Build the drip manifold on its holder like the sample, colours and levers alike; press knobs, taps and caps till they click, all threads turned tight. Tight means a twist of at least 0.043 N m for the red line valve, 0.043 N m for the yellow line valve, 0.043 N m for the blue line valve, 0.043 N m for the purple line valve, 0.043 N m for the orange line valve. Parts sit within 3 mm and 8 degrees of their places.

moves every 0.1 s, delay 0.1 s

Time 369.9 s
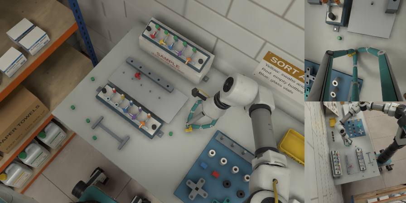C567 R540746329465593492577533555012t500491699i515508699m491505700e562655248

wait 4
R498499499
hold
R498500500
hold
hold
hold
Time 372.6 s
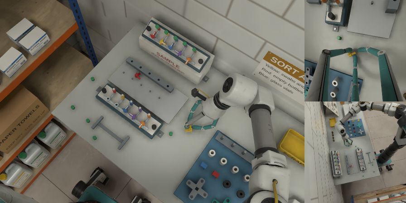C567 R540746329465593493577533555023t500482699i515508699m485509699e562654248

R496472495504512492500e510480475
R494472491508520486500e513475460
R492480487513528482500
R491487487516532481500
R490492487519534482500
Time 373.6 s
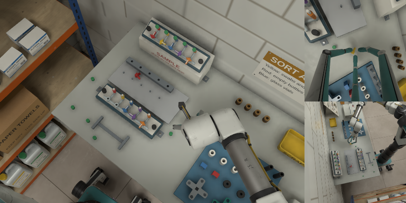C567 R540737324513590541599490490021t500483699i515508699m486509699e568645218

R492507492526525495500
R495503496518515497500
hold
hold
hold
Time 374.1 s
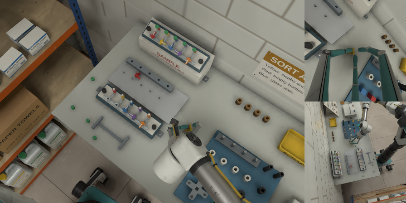C567 R539738322531575558592492462021t500483699i515508699m486509699e567651214

hold
hold
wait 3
R499505499502500501500
R499511497504499502500
R499515496
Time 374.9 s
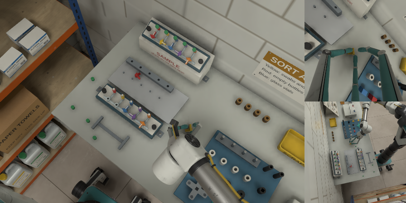C567 R539740322530574560592493462021t500483699i515508699m486509699e567652213

R498514497
R498509499501500500500
hold
hold
hold
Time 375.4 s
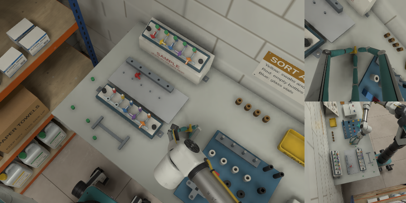C567 R539744322530573561592495462021t500483699i515508699m486509699e566654212

hold
Rt500503501i497498501
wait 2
Rt500504500i496498500
Rt500505499i495497499
Rt500505499i495497499
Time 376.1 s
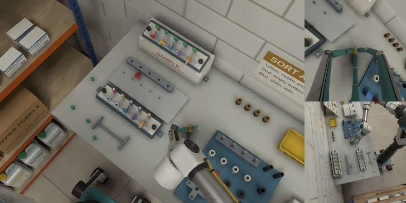C567 R539744322530573561592495462015t500488700i511506700m486509699e566654212

Rt500505499i496498499
hold
Rt500504500i497498500
Ri496497499
Rt500503500
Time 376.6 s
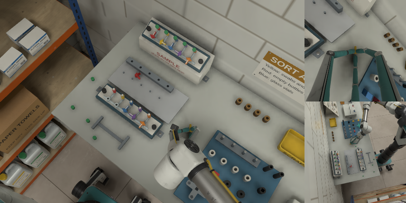C567 R539744322530573561592495462009t500493700i507505700m486509699e566654212

Rt500504499i495495498
hold
Rt500505498i495494497
R499491499
R499475499
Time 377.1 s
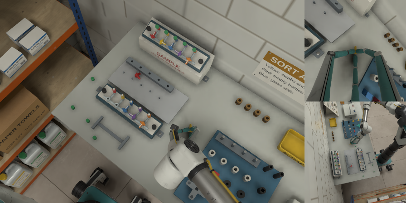C567 R539743322530573561592495462008t500494700i506505700m486509699e566653212

R494460501499497497500
R486451504496491492500e503480502
R475457508493485486500e505482517
R466471511489478480500
R460484513487474476500
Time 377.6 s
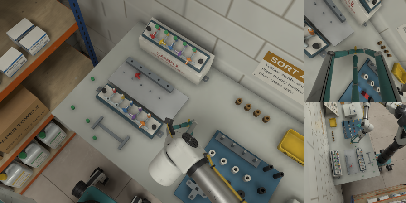C567 R533728324530573561595480476008t500494700i506505700m486509699e568647217

R457492513485472475500
R456494513485471474500
R456494513484471474500e492491565
R456495513484470474500
R456494514484471474500
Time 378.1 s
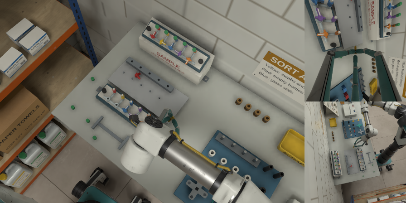C567 R516725329533574559582446522008t500494700i506505700m486509699e565645243

R456495513484471475500
R456494513483471475500
R456495513483470475500
R456495513483470475500
R456495513483470476500
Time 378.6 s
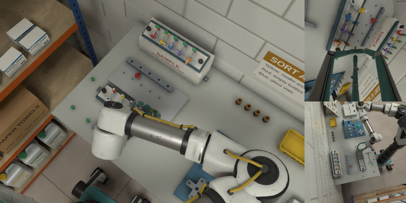C567 R498724334535575556540434563008t500494700i506505700m486509699e553639272

R457495513482471476500
R457496513482470476500
R456497513482470476500
R456501513482470477500
R456506513482470477500
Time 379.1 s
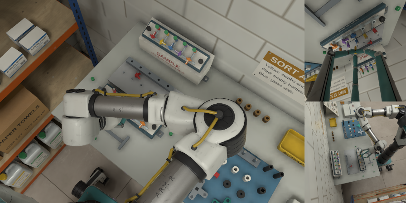C567 R481723339538575553486448584008t500494700i506505700m486509699e533630294

R460513512484473479500
R467520509487478483500
R478519506491485489500
R488513503
R495505501498496498500
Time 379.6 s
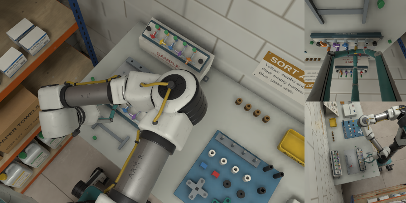C567 R469730343540576552451470582008t500494700i506505700m486509699e516629305

hold
hold
hold
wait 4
R498503499501500498500
R498506498502500497500
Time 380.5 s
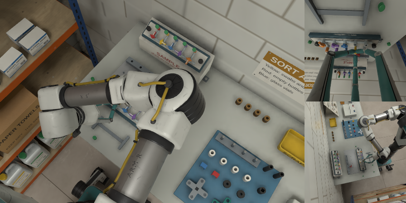C567 R469730343540575552450470581008t500494700i506505700m486509699e516629305

R498507498502500497500
R498505499
R499503501
R500501501
R500500502
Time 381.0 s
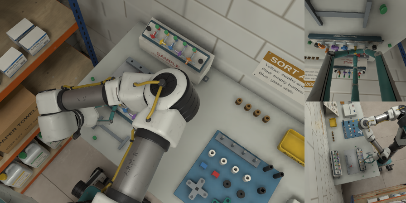C567 R469732343542573554450470581008t500494700i506505700m486509699e514631306

R500500501501500499500
R498502499505500497500
R496504496510500494500
R494507493513500491500
R494508493514500490500
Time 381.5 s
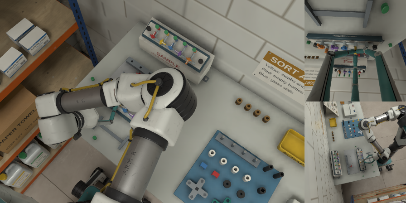C567 R469733343544568558448466579008t500494700i506505700m486509699e508634309

R495508495511500493500
R497506497e488514504
Re499509500
R499501499
hold
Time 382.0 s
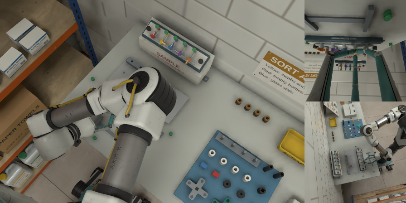C567 R468735342549558566446461575008t500494700i506505700m486509699e502639311

hold
hold
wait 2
Rt500497499i503502499
hold
hold
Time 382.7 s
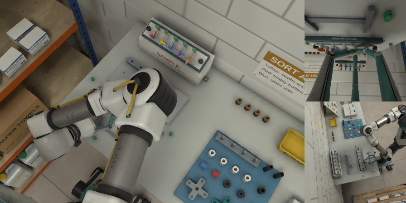C567 R468735342549558565446461575010t500492699i508505699m486509699e502639311

Rt500497499i504502500
Rt500496500i505502501
Rt500495501i505502501
Rt500494501
Ri502501500
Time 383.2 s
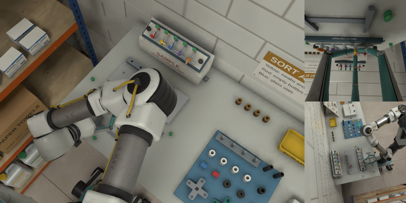C567 R468735342549558565446461575019t500485699i514508700m486509699e502639311

Rt500497500
hold
hold
R499485501498501503500t500498500i502501500m498501500
R500473502495503508500
R502469504489507517500m498501500
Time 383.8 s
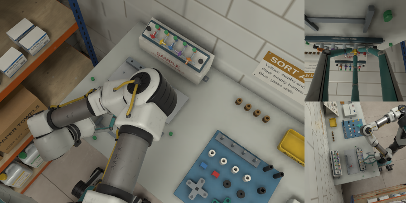C567 R468732342548561564448461576025t500481699i517510700m484509699e505636310

R505474506484512526500
R506481508480515531500e570488460
R506487510478517533500
R506491511477518533500
R506495512476520532500
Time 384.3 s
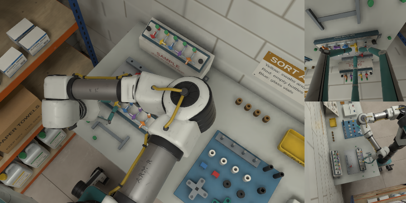C567 R469727343531587538476469592026t500481699i517510700m484510699e530631296

R506503512475520529500
R505512511475519526500
R503520508482514518500
R501524504490508510500
R499518501
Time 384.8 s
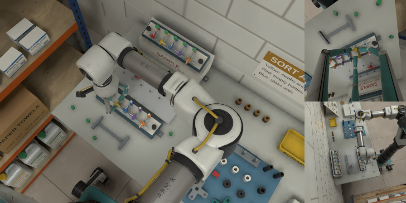C567 R470731345502600502508498600026t500481699i517510700m484510699e537643290

hold
hold
hold
hold
hold
hold
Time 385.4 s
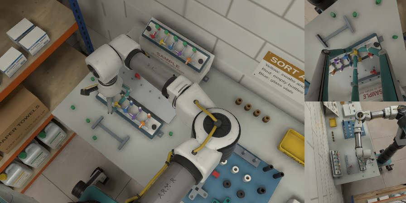C567 R470735345500600500509500600026t500481699i517510700m484510699e537645290

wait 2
R499500500t500505500i495497500m504497500
R500501500t500511500i491494500m509494500
Rt500504499i495497498m505497499
Rt500501500i499499500m501500500
R499500499t500499500i499500500m503499500
Rt500506499i492496498m507496498
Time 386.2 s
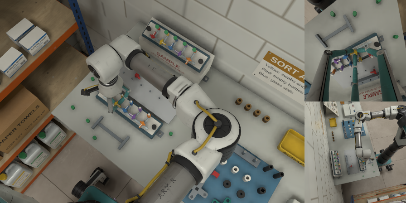C567 R470736345500600500509500600015t500486699i512507699m488506699e537645290

Rt500513496i484491494m515492494
Rt500517493i478488490m520489490
Rt500514494m520490491
Rt500513495
R498499500500499500500
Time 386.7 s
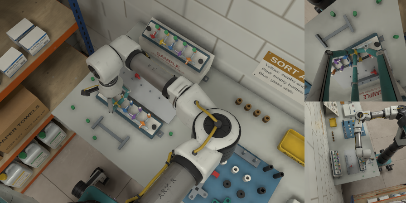C567 R470736345500600500509500600008t500491698i510506699m491504698e537645290

R498499500500496500500
R498499500500495500500
hold
hold
hold
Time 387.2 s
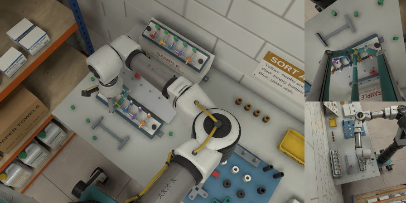C567 R470736345500600500504500600008t500491698i510506699m491504698e537645290

hold
hold
Rt500512496m520491492
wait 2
Rt500516494i474486488m525489489
Rt500526489i463479479m536482480
R499501499t500527488i461478478m538482479
R499504499
R499507500500501500500t500525488
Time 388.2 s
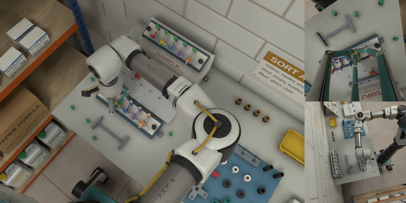C567 R470736345500600500504500600007t500492697i510506699m492505698e538645290

R499508500t500525489i462479478
R499510500
R499512500t500527488i459478476m539481478
R499512500m540481477
Rt500529486i460477477m538478477
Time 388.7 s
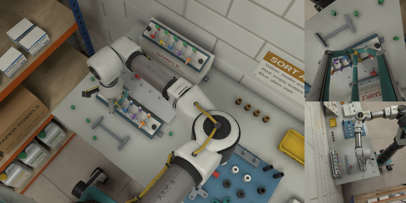C567 R470737345500600501505499600007t500492697i510505698m492504698e537646290

hold
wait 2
R498507499
R498503499
R498499500
R498496500
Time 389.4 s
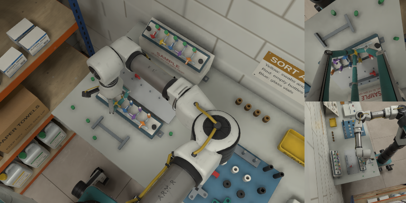C567 R470737345500600500505500600007t500491697i510505698m491503697e537646290

R498496499
R498496499
hold
hold
hold
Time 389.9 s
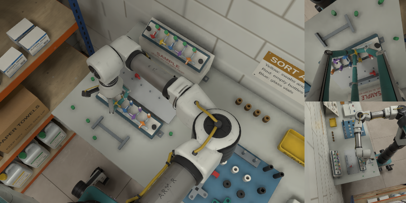C567 R470736345500600500505500600007t500491697i510505698m491503698e537645290

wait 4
R498495499
hold
hold
Rt500522491i469482484m530484484
Rt500508497i489494496m511494496
Rt500499500i501500500m499500500
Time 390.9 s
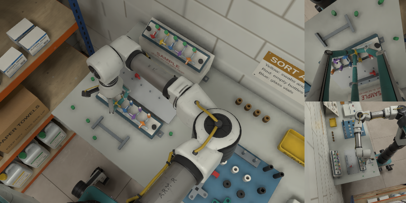C567 R470736345500600500505500600008t500491697i511506699m491504699e538645289

Rt500499500i501501500m499500500
Rt500499499i501501499m499500499
Rt500498499i501501499m499500499
Rt500495500i504502500m496503499
Rt500493502i504502501m494505501
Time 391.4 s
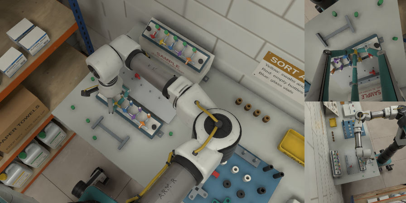C567 R470735345500600500505500600015t500487697i513507698m488505698e538645290

Ri504502501m495504501
Rt500496502
hold
R499499500i501501500m500501500
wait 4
R499501500
hold
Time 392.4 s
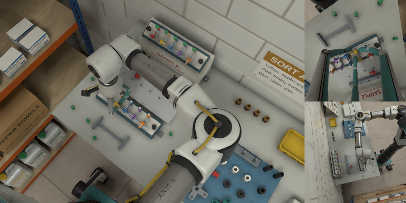C567 R470735345500600500505500600027t500481699i517510699m483510699e538645290

hold
hold
hold
R500487501500507500500t500501500i499499500m501500500
R502476504500514500500t500505498i493496498m506497498
R504473508500526500500t500501500i498499500m501499500
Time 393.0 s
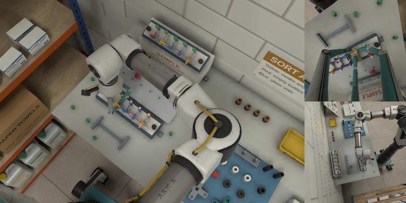C567 R471733345500600500511500599023t500482699i516509699m484509699e538643289

R506480510500534501500t500502500i498499500m502499500
R507487512500541501500t500505499i495497498m505497499
R508490513501543501500t500499501i501501501m499501501
R508493513501544501500m498501501
R508495513501544501500
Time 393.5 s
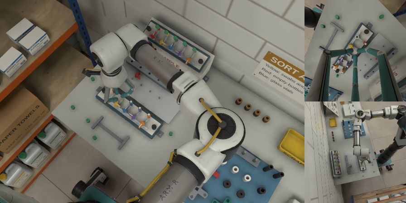C567 R474726351499600501567500575021t500483700i514508700m486508699e539642289

R508497513500544501500t500499500
R509499514500544501500i501500500
R508501513500544501500
R508502513500544501500
R508503513500544501500
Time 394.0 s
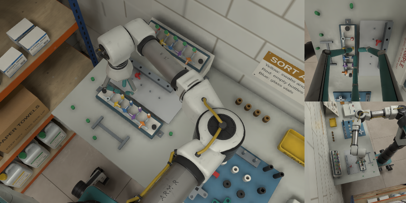C567 R478727356498600502596502527022t500482700i515509700m485509699e538643289

R508503513500544502500
R508503513500544502500
R508503513500544502500e499502501
R508503513500545502500
R508504513500544502500
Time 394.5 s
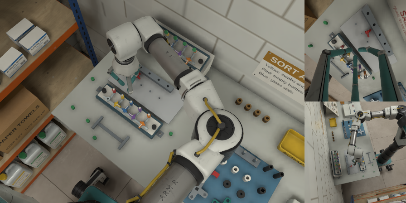C567 R482728362496600503593504464022t500482700i515509700m485509699e538644289

R508505513500544502500
R508505513500544502500
R508506513499544502500
R508507513499544502500
R508509513499544502500
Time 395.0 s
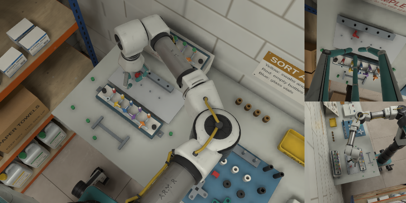C567 R485731367496600504554506416022t500482700i515509700m485509699e537646290

R508509513499544503500
R508510513499544503500
R508511513499544503500
R508513513499544503500
R507513512499542503500
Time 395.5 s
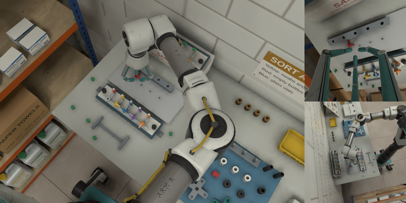C567 R489736373494600506493505400022t500482700i515509700m485509699e535650291

R505509509499530502500
R502504505500517501500
R500501501
hold
hold
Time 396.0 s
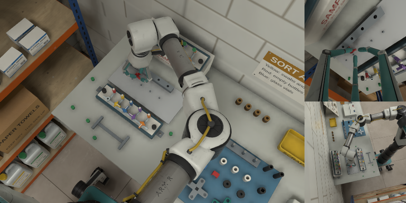C567 R491738376494600507467504406022t500482700i515509700m485509699e534652292

hold
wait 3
R499505500500500499500
R499511500
R499515500
R499515499
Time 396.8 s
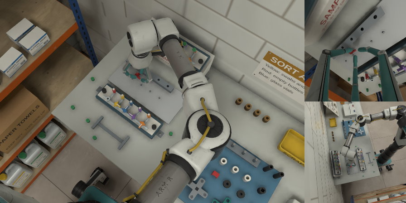C567 R491741376495600507467504406022t500482700i515509700m485509699e533653292

R499510499
hold
hold
hold
hold
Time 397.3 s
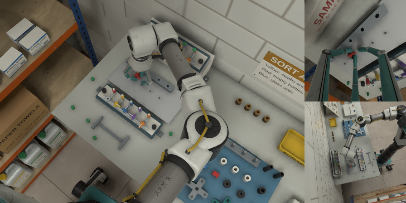C567 R491744376495600507467505406022t500482700i515509700m485509699e533654292

Rt500503501m503498501
hold
Rt500503501
Rt500505500m505497500
Rt500506499m505497499
hold
